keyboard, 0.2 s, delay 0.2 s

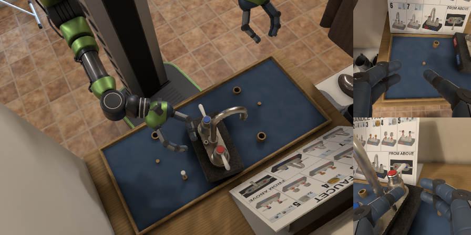R -58 767 285, 70 29 -66, -69 2 -72, 24, tips 0 -21 145, 12 20 147, -12 20 146. L 188 704 600, 31 64 -70, -92 0 -40, 33, tips 0 26 146, 12 -24 147, -12 -24 146. Base. Camera 914, -10 90 43, 99 12 0

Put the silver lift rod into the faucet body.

R> a11 f14 s12 k1 l1 L> x1
